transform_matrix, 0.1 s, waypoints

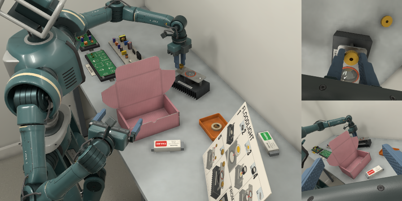R 349 -296 393, 23 97 -12, 96 -25 -12, 110. L 499 423 114, 0 -2 -100, 70 71 -2, 27. Base. Camera 584 -1323 1267, -11 78 -61, 99 8 -7
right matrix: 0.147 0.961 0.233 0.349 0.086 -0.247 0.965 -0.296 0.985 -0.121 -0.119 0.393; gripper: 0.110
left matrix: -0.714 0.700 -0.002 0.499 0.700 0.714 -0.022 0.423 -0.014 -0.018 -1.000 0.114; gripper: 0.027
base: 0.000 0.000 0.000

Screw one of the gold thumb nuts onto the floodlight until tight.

left matrix: -0.705 0.710 -0.001 0.499 0.710 0.704 -0.019 0.422 -0.013 -0.014 -1.000 0.109; gripper: 0.000
base: 0.000 0.000 -0.001
